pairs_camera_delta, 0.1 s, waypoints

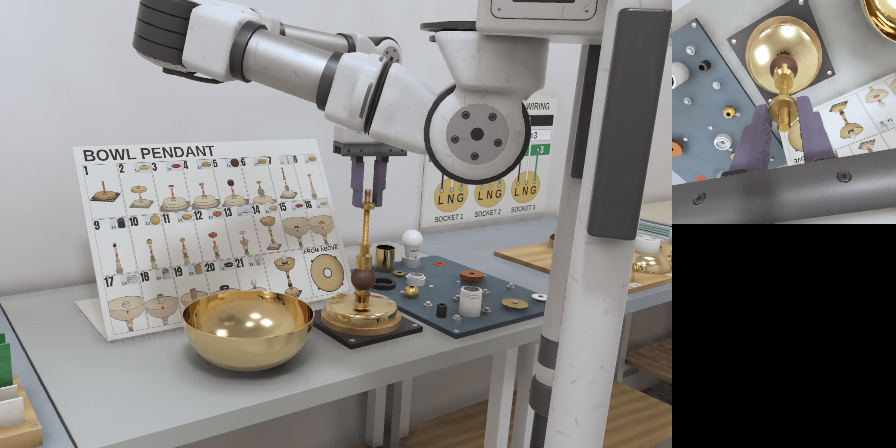R 51 -40 1098, -4 97 23, -94 4 -35, 24. Base. Camera 425, 4 -97 -23

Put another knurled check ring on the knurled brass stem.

position x=-1 y=+33 z=+9 rotation rx=+0.2 ry=+0.2 rz=+0.0 grip=+12 | base forward=+0 left=+0 turn_left=+0.0
